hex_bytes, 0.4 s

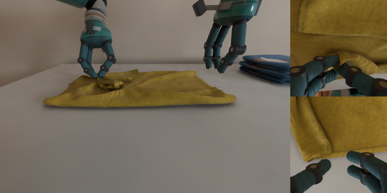R 183 70 297, 0 100 0, 1 0 100, 22, tips 0 -20 144, 12 19 146, -12 20 145. L -131 101 319, 10 81 -58, 99 -13 -1, 0, tips 0 6 143, 12 -7 146, -12 -7 145. Base. Head 0 29. Camera 943, 0 48 88, 100 0 0

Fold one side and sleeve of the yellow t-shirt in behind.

8396C789D800800800CF48007E981180081580C80080C81181877D7DA82D8017DCFEC800800800800800800800800800800800800800800
